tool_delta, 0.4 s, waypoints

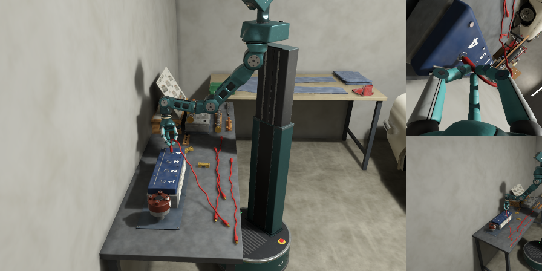R -194 891 1694, 19 64 -75, 21 -77 -60, 8, tips 0 -16 152, 9 5 152, -9 5 152. Base. Camera 1069, 0 44 90, 100 1 0

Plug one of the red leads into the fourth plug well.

R500494508504501502492t500500500i486492491m513491492 B500500500
